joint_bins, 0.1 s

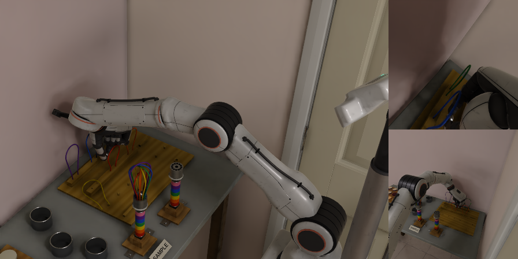R joints -3 51 61 -64 84 79, 794 -93 45, 2 0 -100, 9 -100 0, 3, tips 18 50 176, 23 85 178, 9 63 89, -15 61 80, -31 59 72. Torso joints 510. Base. Camera -148 1135 1395, 36 -69 -63, -86 -50 6

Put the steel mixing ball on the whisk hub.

128 128 128 128 128 128 1 128 128 128 128 128 128 128 128 128 128 128 128 128 128 128 128 128 128 128
